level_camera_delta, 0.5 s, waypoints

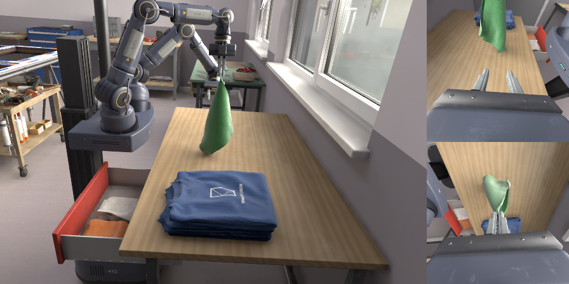R 50 248 1270, 3 98 -17, 100 -3 -1, 3. L 29 440 1530, -1 50 -86, -100 0 1, 40. Base. Camera 1421, 3 41 91, 100 -7 0

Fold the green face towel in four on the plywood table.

R500500500500500500497 L500500500 B500500500
